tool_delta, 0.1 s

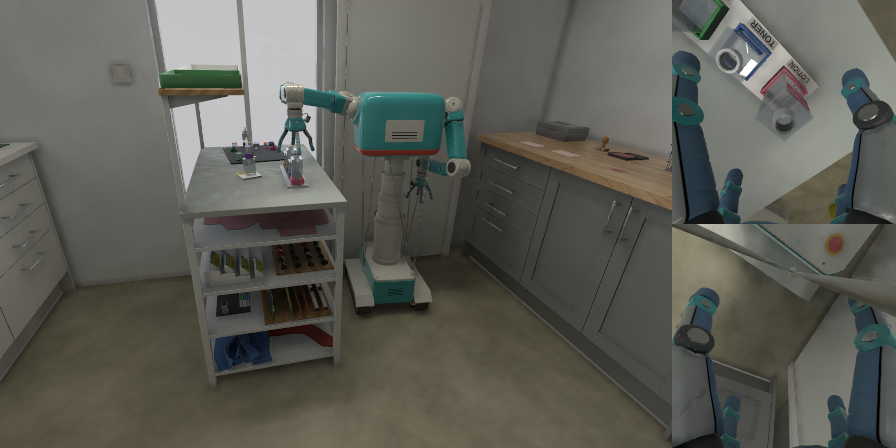R 521 776 2092, 0 100 -1, 8 1 100, 126, tips 0 -73 123, 72 0 123, 0 72 123, -72 0 123. L -154 351 1477, 1 100 0, 97 -1 24, 123, tips 0 68 125, 84 0 117, 0 -69 124, -87 0 116. Base. Camera 1356, 1 42 91, 100 -2 0

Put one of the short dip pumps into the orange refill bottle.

R500500500 L500500500500500500503t500505498i510500493m500496499r491500492 B500500500
